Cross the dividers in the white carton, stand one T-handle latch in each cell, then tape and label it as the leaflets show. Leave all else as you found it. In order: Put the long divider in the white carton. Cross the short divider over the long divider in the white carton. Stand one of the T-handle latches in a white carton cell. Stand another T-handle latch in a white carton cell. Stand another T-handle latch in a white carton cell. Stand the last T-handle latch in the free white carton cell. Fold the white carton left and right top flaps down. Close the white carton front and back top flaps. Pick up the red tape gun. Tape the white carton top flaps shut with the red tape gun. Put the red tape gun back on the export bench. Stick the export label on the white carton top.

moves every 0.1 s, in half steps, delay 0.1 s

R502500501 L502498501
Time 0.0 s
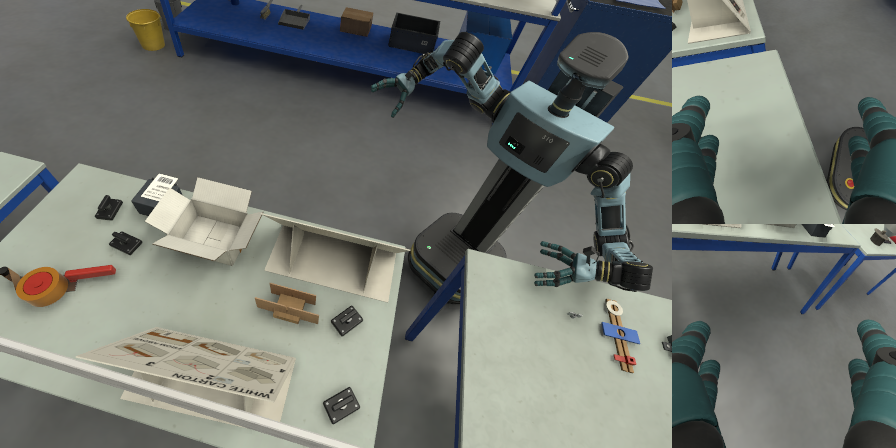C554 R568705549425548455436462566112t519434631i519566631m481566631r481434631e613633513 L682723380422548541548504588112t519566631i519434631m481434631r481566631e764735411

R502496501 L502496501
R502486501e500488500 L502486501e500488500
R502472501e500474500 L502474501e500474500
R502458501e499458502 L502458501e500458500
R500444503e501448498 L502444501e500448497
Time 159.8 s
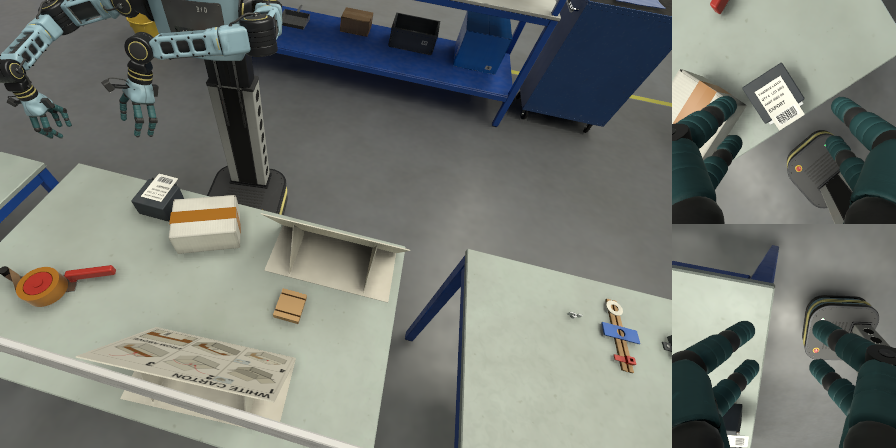C554 R272721497514599500506499600044t519470631i519530631m481530631r481470631e275659573 L369677458469591471433500574074t519545631i519455631m481455631r481545631e461622492

hold
R504496507
hold
hold
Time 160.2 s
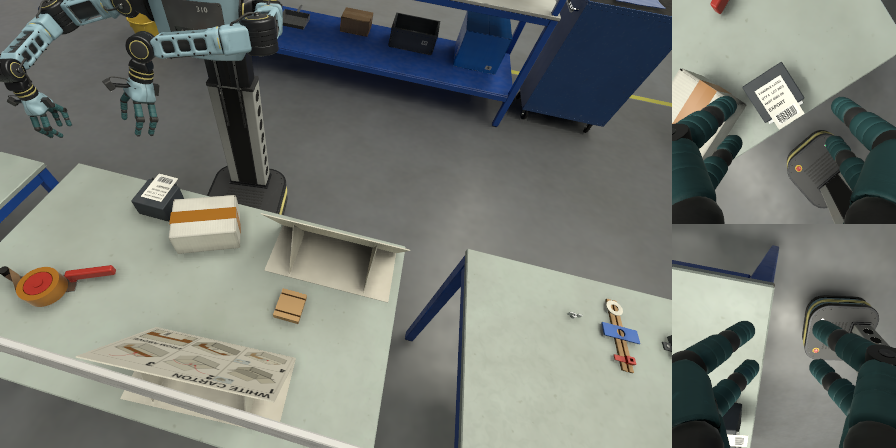C554 R272720498513599500506499600044t519470631i519530631m481530631r481470631e275658573 L370676459469590471433500574074t519545631i519455631m481455631r481545631e462621492

hold
hold
hold
R517502481491492504500 L525506506499510503500t500498500i500502500m500502500r500498500
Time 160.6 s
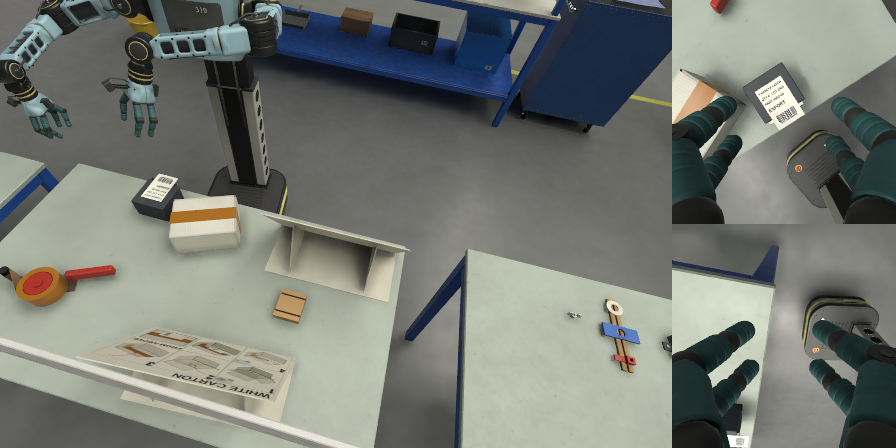C554 R272720497513599500506499600044t519470631i519530631m481530631r481470631e275658573 L370677459469591471433500574074t519545631i519455631m481455631r481545631e462621492

R530508452480480510500 L546514507498522505500t500496500i500505500m500505500r500495500
R552516415467466514500 L571522508497534508500t500496500
R568520389456456519500 L585528510496540511500t500496500i500505500m500505500r500495500
R584526370445448520500 L590530512496544511500t500496500i500505500m500505500r500495500
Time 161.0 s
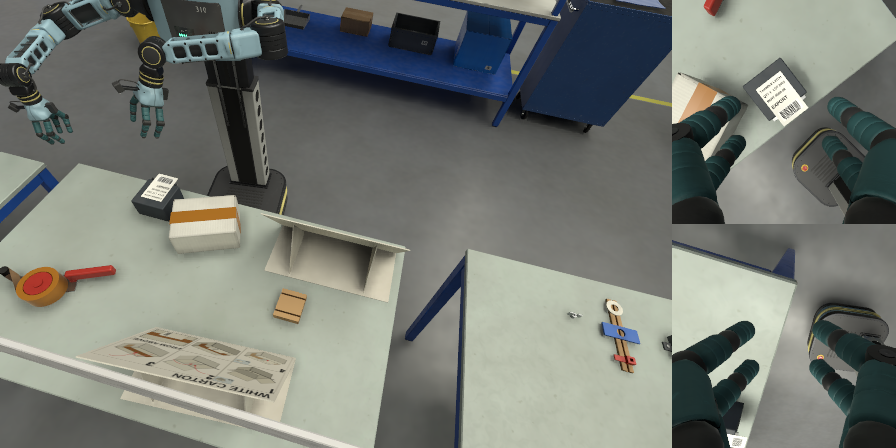C554 R279723484507599486488515598044t519470631i519530631m481530631r481470631e277664570 L380680460460588476446499584064t519540631i519460631m481460631r481540631e473625493

R595528362436440520500 L591530513496544511500t500495500i500505500m500505500r500495500
R609528367428434517500 L591530513496546511500t500495500i500505500m500505500r500495500
R624528380421428516500 L591530513496546511500t500495500i500505500m500505500r500495500
R642524413415424513500 L592532511496546511500t500495500i500505500m500505500r500495500
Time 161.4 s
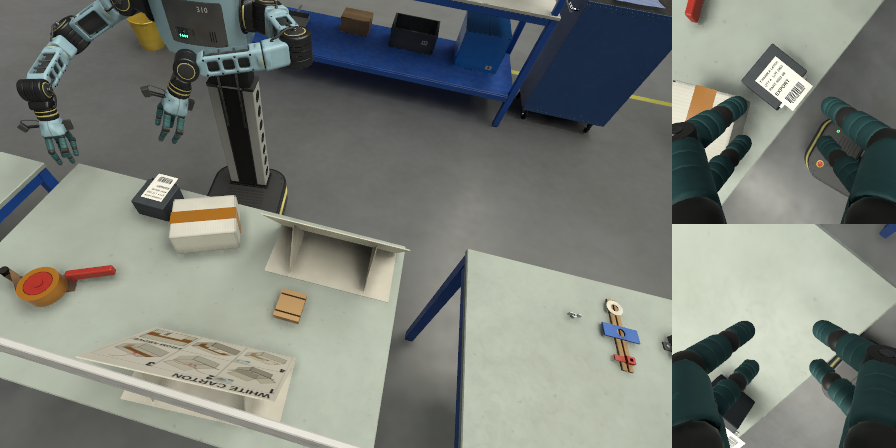C554 R293727465508591459458541581044t519470631i519530631m481530631r481470631e282674564 L392684462451586483465499594054t519535631i519465631m481465631r481536631e490632498

R659520452410422508500e530550543 L592532511496544511500t500495500i500505500m500505500r500495500
R665512504414428502500 L588530511495542509500t500495500i500505500m500505500r500495500
R664506549419434497500 L576524510497538508500t500495500i500505500m500505500r500495500
R655498585428444493500 L553516508498526505500t500495500i500505500m500505500r500495500
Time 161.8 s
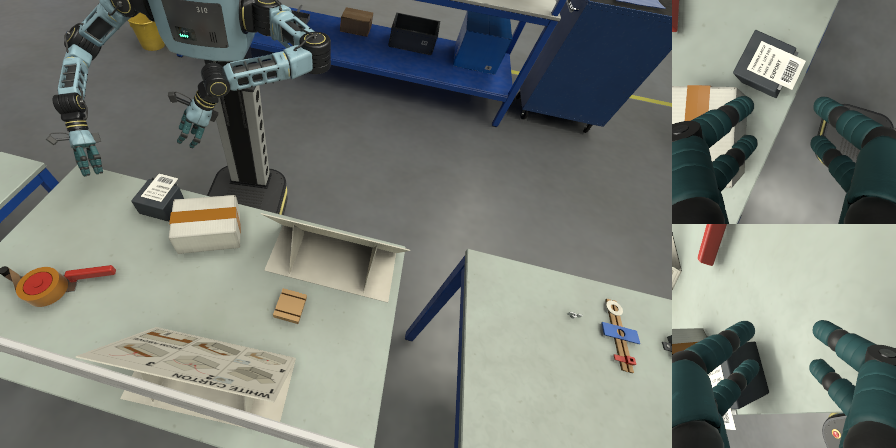C554 R318730460528566430432565534044t519470631i519530631m481530631r481470631e286680572 L405689463444582493488500599043t519529631i519470631m481470631r481530631e502638506

R648496604436452487500 Lt500494500i500505500m500505500r500495500
R641496616445462482500 L511504504t500494500i500506500m500505500r500495500
R635496621450470480500 L503502501500502500500t500494500i500506500m500505500r500495500
R633496627456480474500 L501500502t500494500i500506500m500505500r500495500
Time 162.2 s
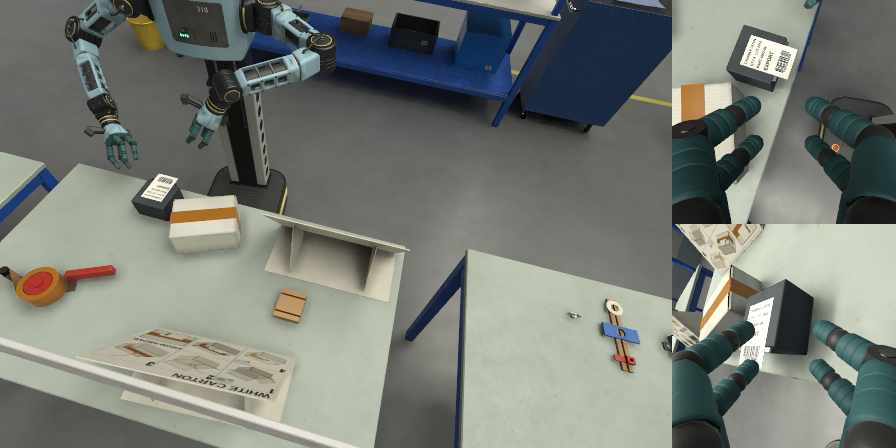C554 R341729475549539422433574494044t519470631i519530631m481530631r481470631e282674579 L408690464442582497494500600030t519522631i519476631m481475631r481525631e504639508

R636496625462492467500e517522525 Lt500494500i500506500m500505500r500495500
R639498603469516450500e565578551 Lt500494500i500506500m500505500r500495500
R635504572478542433500e615620567 Lt500494500i500506500m500505500r500495500
R611512522492568424500e664640572 Lt500494500i500506500m500505500r500495500
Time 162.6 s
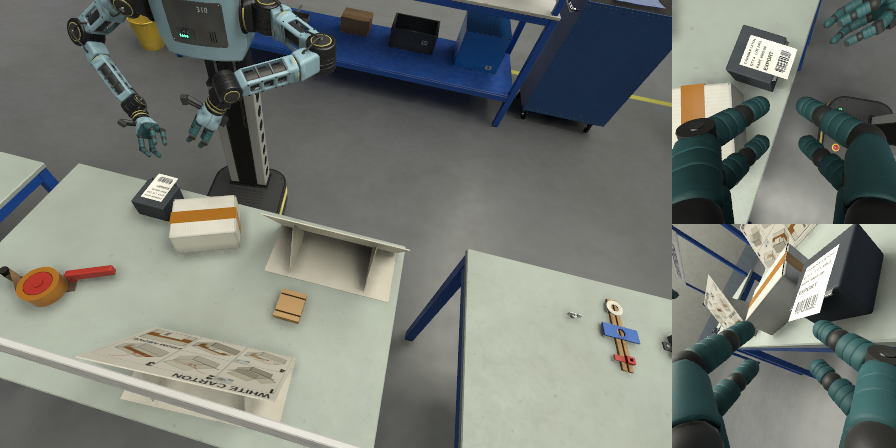C554 R362728491552512415450585482044t518470631i519530631m481530631r481470631e289682585 L408690464442582497494500600016t519515631i519483631m481481631r481519631e504639508

R583518478503588423500 Lt500494500i500506500m500505500r500495500
R554524442512598429500 Lt500494500i500506500m500505500r500495500
R535526425517602438500 Lt500494500i500506500m500505500r500495500
R521524430520592450500 Lt500494500i500506500m500505500r500495500
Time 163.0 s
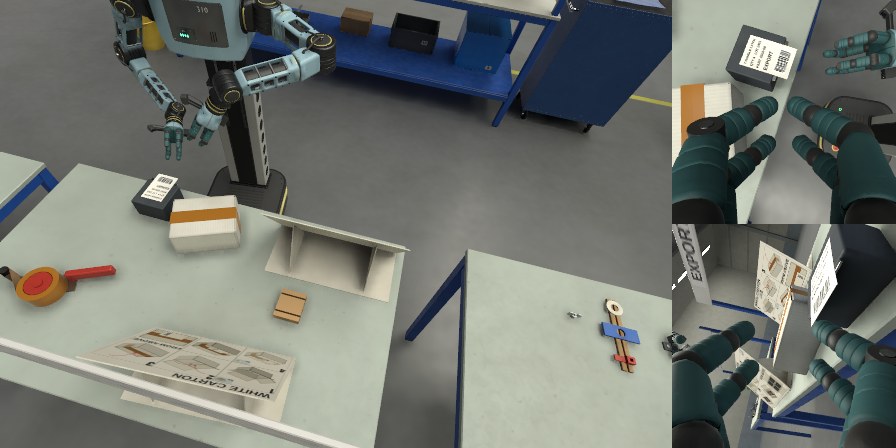C554 R372731484508501400483599499044t518470631i519530631m481530631r481470631e321701592 L409690464442582497494500600003t519508632i519489631m481487631r481514631e504639508

R512518438517576463500 Li500506500m500505500r500495500
R508512461515550475500 Li500505500m500505500r500495500
Lm500505500r500495500
Li500504499m500505500r500495500
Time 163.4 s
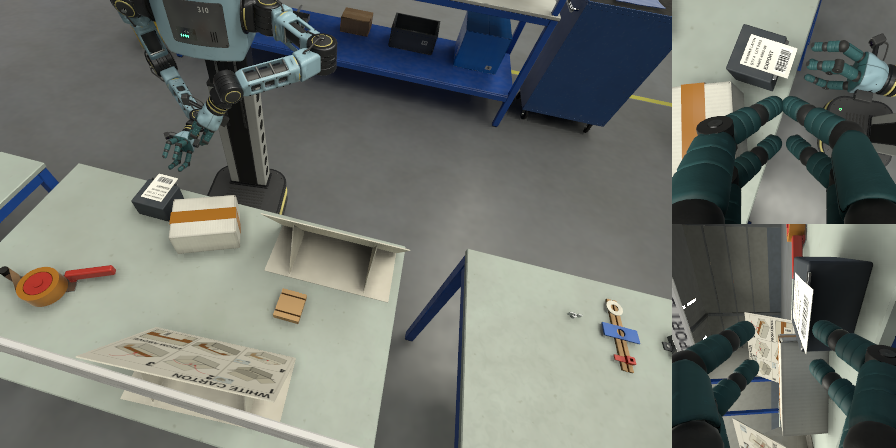C554 R374733476476509403502600509044t518470631i519530631m481530631r481470631e344705589 L409690464442582497494500600000t519506632i519492632m481492631r481508631e504639508

Lt500496498i500506497m500503499r500497499
Li500507497m500503498r500497498
hold
R499500503 Lt500496498i500508497m500504498r500496498
Lt500495498
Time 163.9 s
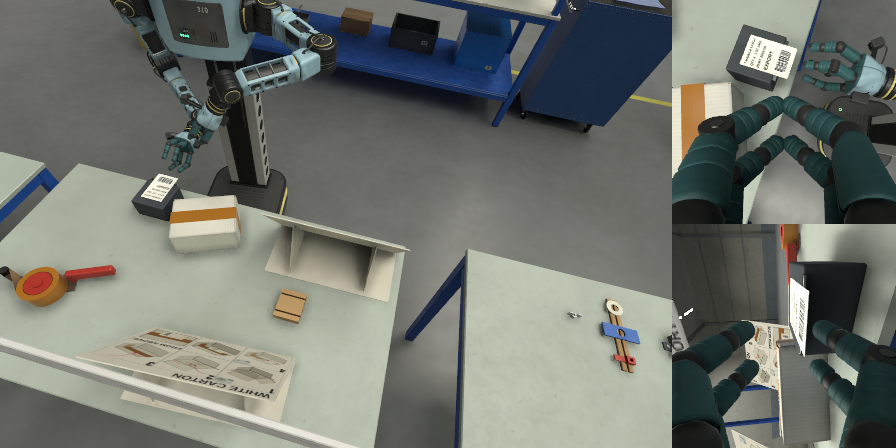C554 R373734476475511404503599510044t518470631i519530631m481530631r481470631e345705589 L409690464442582497494500600000t519505632i519493632m481494631r481507631e504639508

R496502502 L496500502t500496498
R495502503 L495500503i500507497
hold
hold
Lt500497498
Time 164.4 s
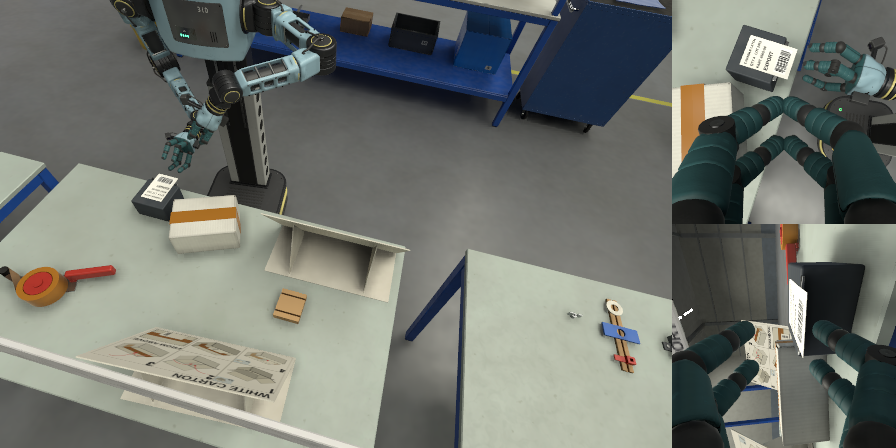C554 R373734476475511404503599510044t518470631i519530631m481530631r481470631e344705589 L408690464442582497494500600000t519506631i519494632m481494631r481507631e503639507

Li500506497
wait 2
R496512497t500505500i500495500m500495500r500505500 Li500505497
R496524491
R493532481t500505500i500495500 Lt500497498
R491532473t500505500i500495500m500495500r500505500
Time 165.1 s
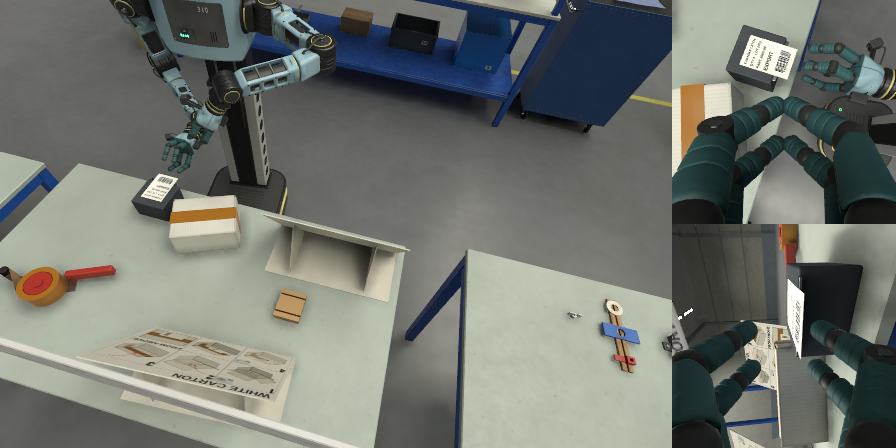C554 R373736475475510404503599510037t518474631i519527631m481527631r481473631e344706587 L408690464442582497494500600000t519506631i519494631m481494631r481507631e503639507

R490524465t500505500i500495500m500495500r500505500 Li500505498
R489516463t500505500i500495500r500505500
R490508465t500505500i500495500m500496500r500505500
R490504471t500505500i500495500m500496500r500505500 Lt500498499
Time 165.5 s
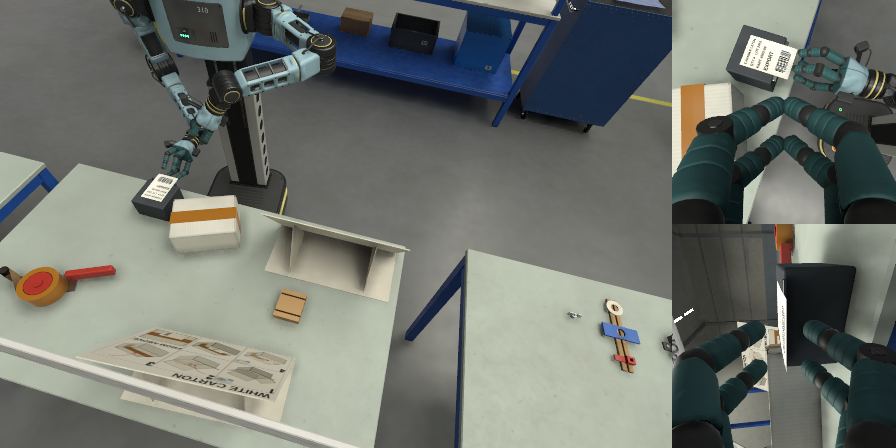C554 R371740470475510404503599510026t518479631i519522631m481522631r481478631e345707581 L408690464442582497494500600000t519506631i519494631m481494631r481507631e503639507

R492502479t500505500i500495500m500496500r500505500 Li500504498
Rt500506500i500495500m500496500r500505500
R497500495t500505500i500495500m500496500r500505500
Rt500506500i500495500m500496500r500505500
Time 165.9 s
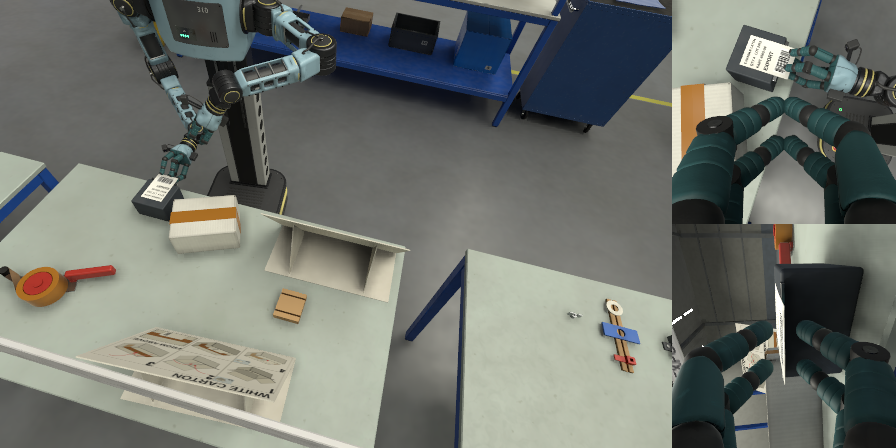C554 R370741466475510404503599510014t518486631i519516631m481518631r481484631e345707579 L408690464442582497494500600000t519507631i519494631m481494631r481507631e503639507

Rt500506500i500495500m500496500r500505500
Rt500506500i500495500m500496500r500505500
Rt500506500i500495500m500496500r500505500
Ri500495500m500496500r500505500
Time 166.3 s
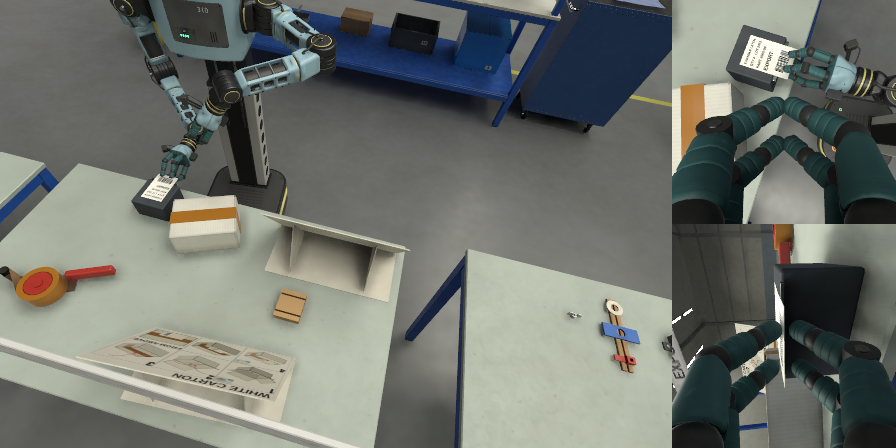C554 R370741466475511404503599510002t518492631i519511631m481513631r481490631e345707579 L408690464442582497494500600000t519507631i519494631m481494631r481507631e503639507

Rt500500499i500495500m500501500r500505500
Rt500503499i500498500m500499500r500501500 Lt500498499
R499492503t500512494i500485492m500486494r500514493
R498480505t500522488i500473482m500472484r500526482
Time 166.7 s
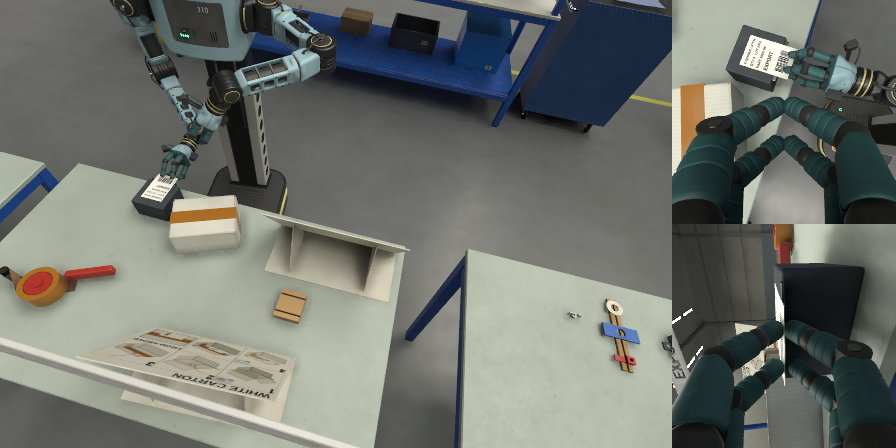C554 R370741466475511404503599510000t518493632i519508632m481512631r481493631e345707579 L408690464442582497494500600000t519507631i519494631m481494631r481507631e503639507

R501458511t500526483i500464472m500466476r500533474
R502434517i500466473m500470478r500531476 Li500503498
R504406522i500466474m500471479r500530478
R503388521t500523485
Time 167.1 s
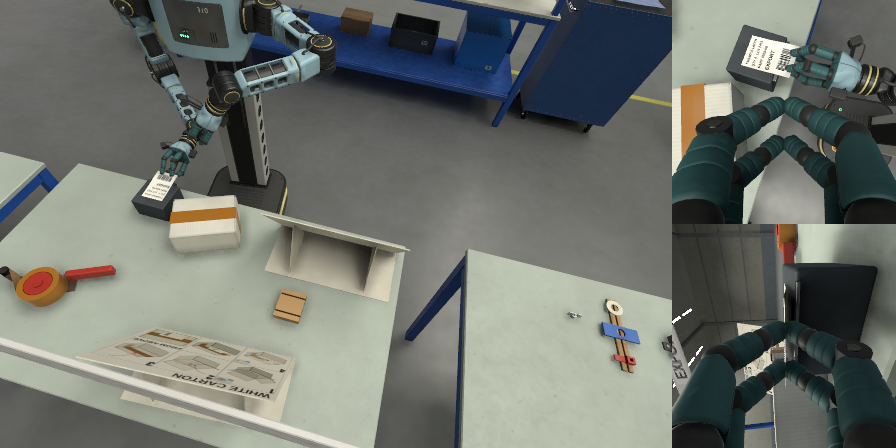C554 R371734467475511404503599511000t518496630i519506630m481506629r481496629e346706584 L408690464442582497494500600000t519507630i519494631m481494631r481507631e504639507

R502382517
R500384509495498503500
R499398480477488511500
R500412449458472523500
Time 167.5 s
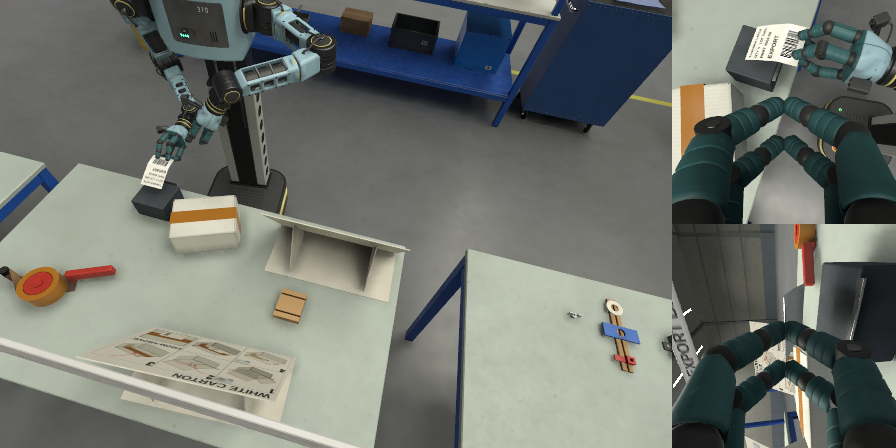C554 R371716470476511404502599510000t518496630i519506630m481506629r481496629e348705589 L408690464442582497494500600000t519507630i519493630m481494631r481507631e503639507

R502426430452446534500 L496498502
R504436427459424544500
R506448444479406548500
R508458463496396551500
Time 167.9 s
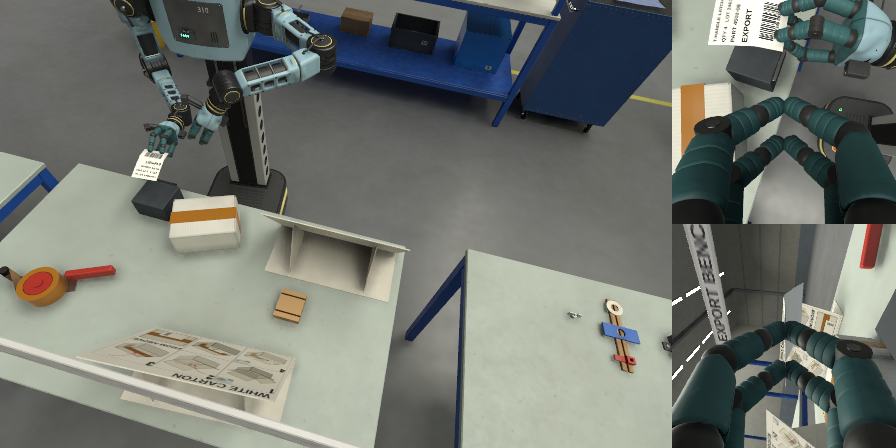C554 R373704459504486401485598486000t518496630i519506630m481506629r481496629e327706577 L408690464442582497494500600000t519507630i519493630m481494631r481507631e503639507

R514466484511390550500e311422405
R516470497518388551500e321396385
R515476504525388550500
R512478505528390549500
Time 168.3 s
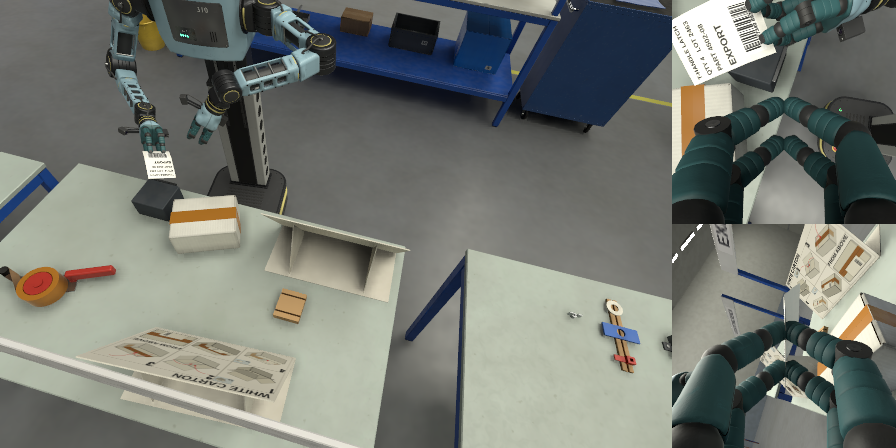C554 R377700456559499419470593477000t518496630i519506630m481506629r481496629e301693562 L408690464442582497494500600000t519507630i519493630m481494631r481507631e503639507

R513480509533390549500
R513480514534390548500
R513482518540392550500
R509484527544404550500
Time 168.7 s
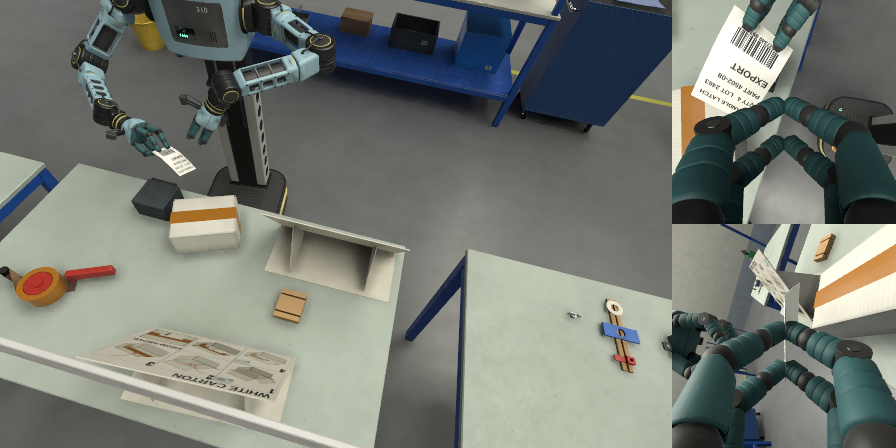C554 R381698458590528467463588472000t518496630i519506630m481506629r481496629e297682542 L408690464442582497494500600000t519507630i519493630m481494631r481507631e503639507

R493488537552446543500
R478494546555494535500
R471500545549530523500
R472502538537544511500
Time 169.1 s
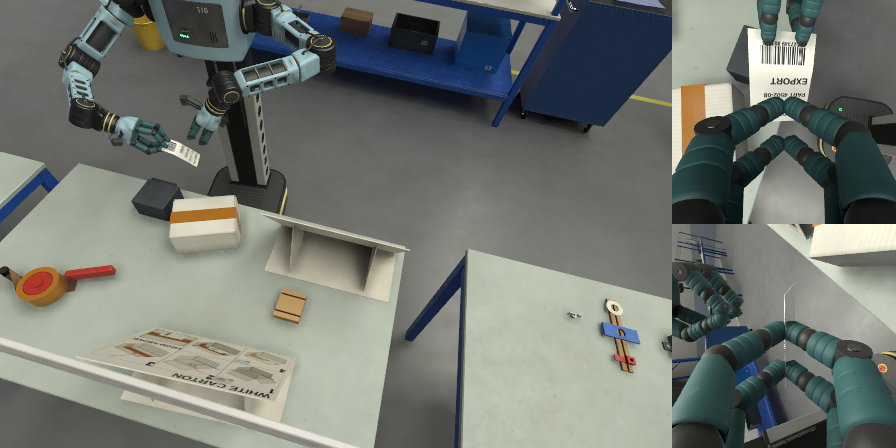C554 R380697464586550502451586484000t518496630i519506630m481506629r481496629e297673533 L408690463442582497494500600000t519507630i519493630m481494631r481507631e504639507

R481502525521534503500t500523486i500466473
hold
hold
hold
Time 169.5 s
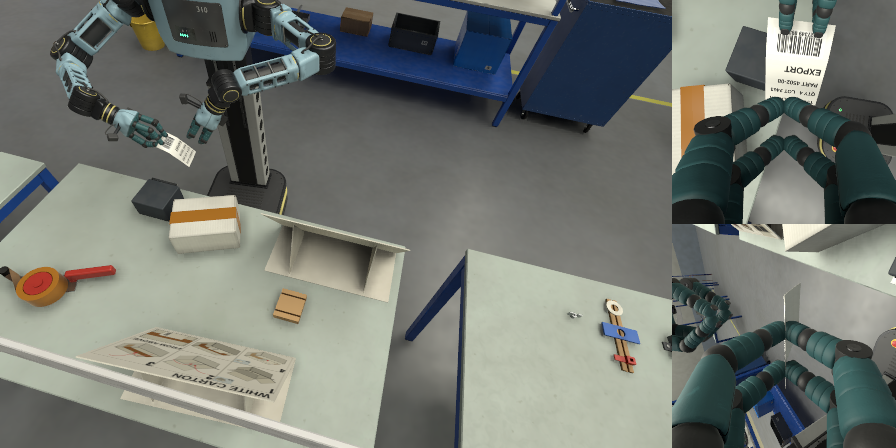C554 R377698467585553493447585504000t518496630i519506630m481506629r481496629e292672537 L408690464442582497494500600000t519507630i519493630m481494631r481507631e503639507

hold
hold
hold
R499500503 B506500506
